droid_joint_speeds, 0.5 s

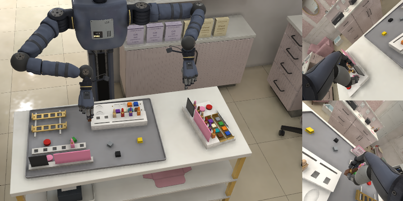R joints 80 40 -99 120 -147 83 -90, 515 -127 117, 8 -8 -99, 100 -5 8, 13, tips 15 32 124, 23 60 125, 6 60 125, -10 43 56, -22 41 51. L joints 89 92 -92 122 70 -54 31, 460 390 197, 1 0 -100, -100 10 0, 21, tips 15 -22 124, 15 -72 125, 6 -43 74, -10 -40 66, -21 -39 60. Torso joints 758. Base. Camera 1764 -155 1468, -68 19 -71, 22 97 5

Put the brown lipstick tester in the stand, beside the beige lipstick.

[-0.01, -0.55, -0.09, -0.04, -0.02, 0.40, 0.37, 1.00, 0.000, 0.000, 0.000, 0.000, 0.000, 0.000, 0.000, 0.000, 0.000, 0.000, 0.000, 0.000, 0.000, 0.000, 0.000, 0.00, 0.00, 0.00, 0.00, 0.00, -0.01, 0.00, 0.78, 0.000, 0.000, 0.000, 0.000, 0.000, 0.000, 0.000, 0.000, 0.000, 0.000, 0.000, 0.000, 0.000, 0.000, 0.000, -0.001, 0.000, 0.000, 0.000]
